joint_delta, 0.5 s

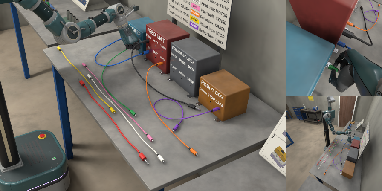R joints 33 10 -28 69 -3 -87 117, 638 -153 37, 30 28 -91, 5 -96 -27, 2, tips 19 35 106, 19 57 108, 7 46 62, -10 44 55, -23 42 51. Torso joints 808. Base. Camera -222 -1772 989, 40 72 -57, 87 -49 0

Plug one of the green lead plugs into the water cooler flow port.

R516488503475494498510498t502518489i504482486m500499501r500500501l500500500 B500500500
